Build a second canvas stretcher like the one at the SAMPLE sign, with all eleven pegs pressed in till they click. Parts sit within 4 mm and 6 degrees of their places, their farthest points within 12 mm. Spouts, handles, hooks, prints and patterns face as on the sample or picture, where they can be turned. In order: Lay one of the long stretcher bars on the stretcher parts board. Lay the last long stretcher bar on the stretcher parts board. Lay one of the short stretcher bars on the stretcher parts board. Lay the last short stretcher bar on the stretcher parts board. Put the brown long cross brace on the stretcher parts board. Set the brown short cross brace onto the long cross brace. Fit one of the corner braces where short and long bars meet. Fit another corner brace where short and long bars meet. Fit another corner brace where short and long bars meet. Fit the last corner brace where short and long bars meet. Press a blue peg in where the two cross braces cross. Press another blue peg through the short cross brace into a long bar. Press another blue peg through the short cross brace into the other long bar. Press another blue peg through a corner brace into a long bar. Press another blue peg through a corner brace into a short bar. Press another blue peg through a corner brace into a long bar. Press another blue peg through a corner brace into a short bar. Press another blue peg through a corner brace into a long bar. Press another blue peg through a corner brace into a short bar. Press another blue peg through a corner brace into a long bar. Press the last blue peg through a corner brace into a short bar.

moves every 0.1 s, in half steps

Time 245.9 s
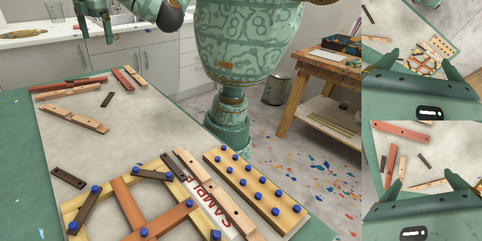C537 R427555436499600500585501448110e492533425 L507513373501600501586500449110e579471375

hold
L504508490
L508524473
L512542452
R501498501 L517556431
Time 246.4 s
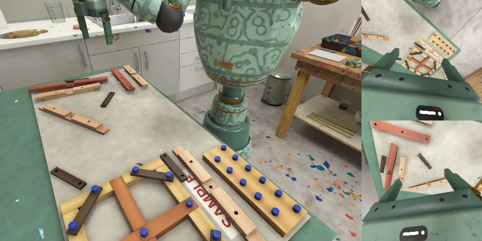C537 R427555436499600500585501448110e492533425 L509520365501600501586500449110e581475372

L519566421
L519568418
L520568420
L520568420
L519564424
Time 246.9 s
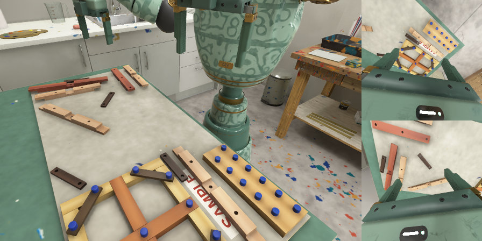C537 R427555436499600500585501448110e492533425 L514539343501600501586500449110e583490365

L517556431
L512542446
L508528465
L503514483
L503504494
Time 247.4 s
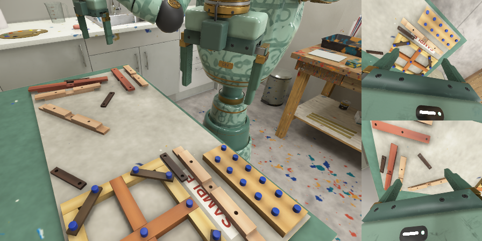C537 R427555436499600500585501448110e492533425 L517548332501600501586500449110e582498363

hold
L500498500
hold
hold
R500504500 L500504503
R500514500e500514497 L501514501e501520496
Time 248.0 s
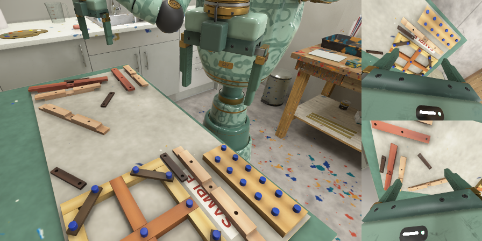C537 R427555436499600500585501448110e492533425 L517549332500600501586500449110e582498363

R500528500e499528493 L500528500e502538490
R499540499e497540491 L499542499e502548487
R497552497501500499500e494552494 L499550499e503552486
R497562497503500497500e494562497 L500552500e504552487
R497560497504500499500e496558496 L501546501e504548487
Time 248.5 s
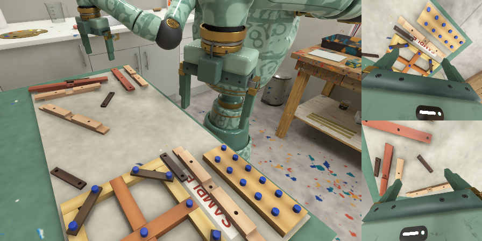C537 R427570435500600502585500448110e491546424 L517562332501600501586500449110e583511360

R497552497504500499500e497550494 L501538501e504540487
R500546497e496544493 L501536501e503538489
R500548497503500497500e496546493 L501536501501500499500e502538487
R497550497503500497500e495548491 L501536501e502538487
R496556496504500499500e493554493 L500540500e506540486
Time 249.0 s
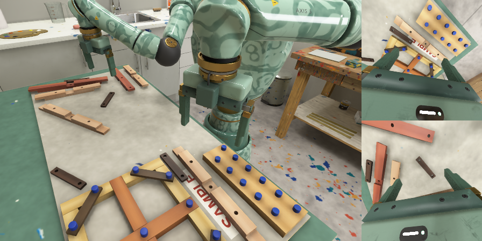C537 R426584434502600505585501448110e489560422 L517573332501600501586500449110e584522356

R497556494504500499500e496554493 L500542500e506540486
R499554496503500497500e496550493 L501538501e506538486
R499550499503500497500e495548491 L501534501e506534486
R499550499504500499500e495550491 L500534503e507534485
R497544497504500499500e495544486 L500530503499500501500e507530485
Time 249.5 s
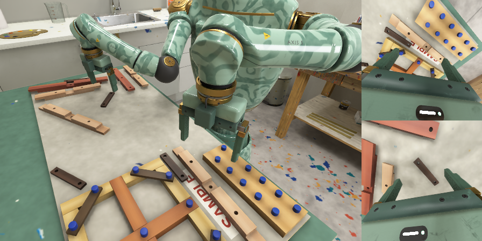C537 R425599432504600509585501448110e488574420 L517583332501600501586500449110e586533352

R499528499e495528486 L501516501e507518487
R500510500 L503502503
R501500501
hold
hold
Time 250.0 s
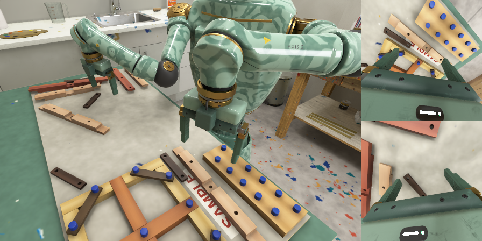C537 R425601432504599509585501448110e488578418 L517584332500600500586500449110e587535351

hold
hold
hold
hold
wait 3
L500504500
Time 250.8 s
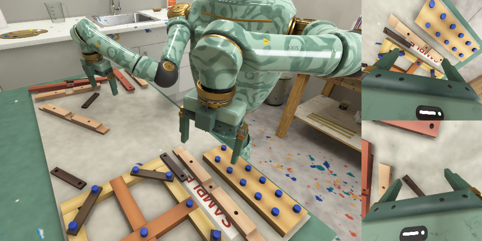C537 R425602432504599509585501448110e488578418 L517585332501600500586500449110e587535351

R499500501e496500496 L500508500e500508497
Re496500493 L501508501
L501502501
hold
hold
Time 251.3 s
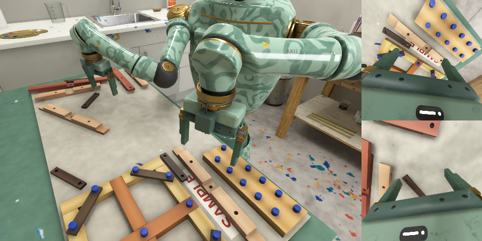C537 R425602432504599509585501448110e487578417 L517586332501600500586500449110e587536350

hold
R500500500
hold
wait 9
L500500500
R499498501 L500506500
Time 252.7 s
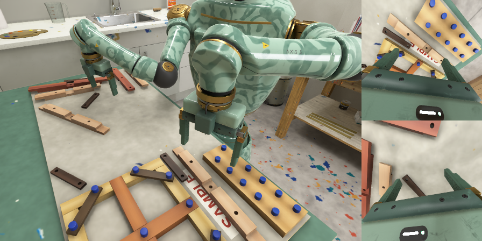C537 R425602432504599509585501448110e487578417 L517586332501600500586500449110e587536350

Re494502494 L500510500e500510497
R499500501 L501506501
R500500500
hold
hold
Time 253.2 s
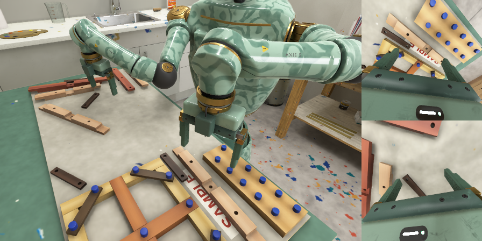C537 R424601432504599509585501448110e487578416 L517587332501600500586500449110e587537350

hold
hold
R496496493499490499460
R492490483499478499460
R489488477499470499460
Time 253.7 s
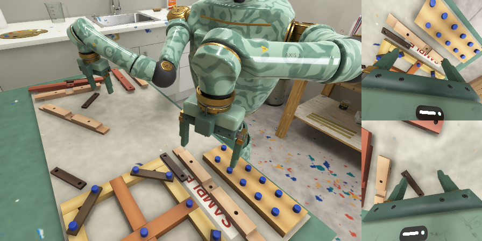C537 R423600430504599509591500458069e486577416 L517587332501600500586500449110e587537350

R488488476497466500468
R486486474497464500500e496478493
R486486474497464500500e496474490
R486486474496466499500e496476493
R486486474497466500500e494478494
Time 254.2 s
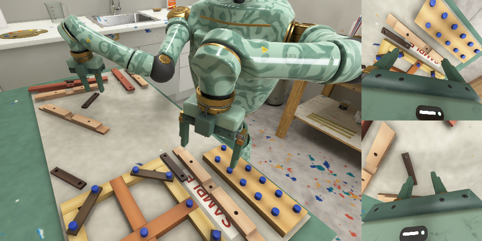C537 R419597422502600508599498490046e485571414 L517587332501600500586500449110e587537350

R486486474497464500500
R486486474497464500500
R485486473497466500500
R486486474497466500500
R486486474497464500500
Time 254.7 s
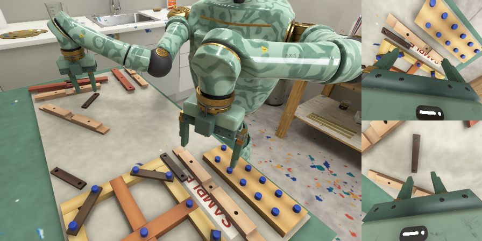C537 R415593415500600507597498524046e483566413 L517587332501600500586500449110e587537350

R486486474497464500500
R486488474496466499500
R488486473496466499500
R488486473497464500500
R486486474497464500500
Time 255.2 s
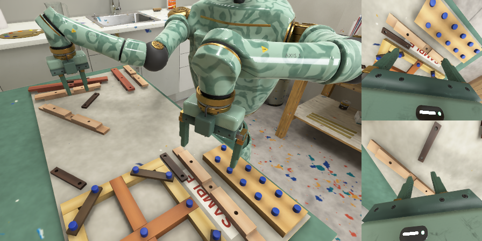C537 R411590407500600504583498556046e480560413 L517587332501600500586500449110e587537350

R486486474497466500500
R486486474497466500500
R489486474497466500500
R488486476496466499500
R486486474494464500500
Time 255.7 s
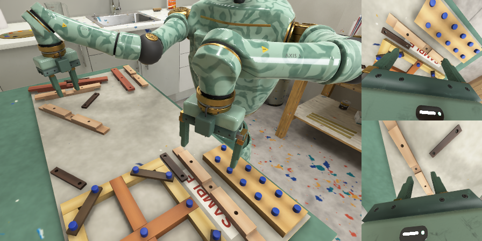C537 R407586400500600502560499580046e475555414 L517587332501600500586500449110e587537350

R486486474496466501500
R491488479497474500500
R495490486499480499500
R497494494
R500498500499498501500
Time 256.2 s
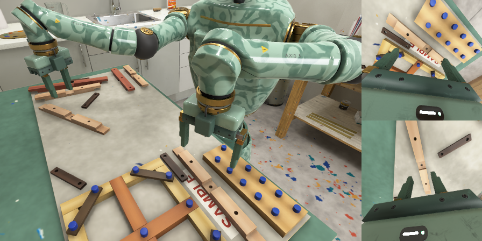C537 R405584396500600501544500590046e472551415 L517587332501600500586500449110e587537350

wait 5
R500498503
hold
hold
hold
hold
R497500506501502501500
